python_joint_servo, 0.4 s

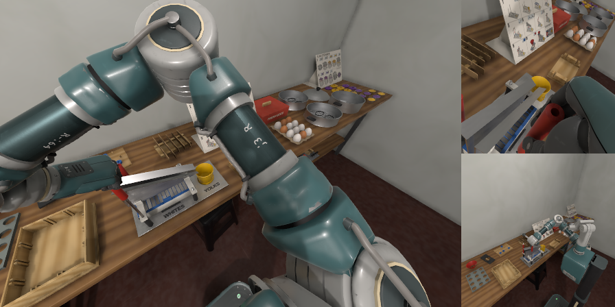R joints 120 -2 -107 97 -85 106 -9, 482 76 296, 31 3 -95, 24 -97 5, 4, tips 16 32 124, 16 59 125, 6 45 62, -10 43 56, -22 42 51. Torso joints 744. Base. Head -35 45. Camera 121 -47 627, 58 -40 -71, -57 -82 0
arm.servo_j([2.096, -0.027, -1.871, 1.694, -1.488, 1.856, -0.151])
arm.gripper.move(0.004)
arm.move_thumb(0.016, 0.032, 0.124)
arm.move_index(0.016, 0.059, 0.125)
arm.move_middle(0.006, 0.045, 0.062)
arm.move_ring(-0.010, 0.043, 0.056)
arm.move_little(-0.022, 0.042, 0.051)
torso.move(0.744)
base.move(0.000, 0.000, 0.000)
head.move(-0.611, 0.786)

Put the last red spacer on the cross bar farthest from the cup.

arm.servo_j([2.060, -0.033, -1.896, 1.706, -1.511, 1.831, -0.123])
arm.gripper.move(0.000)
arm.move_thumb(0.017, 0.044, 0.121)
arm.move_index(0.018, 0.047, 0.121)
arm.move_ring(-0.010, 0.043, 0.057)
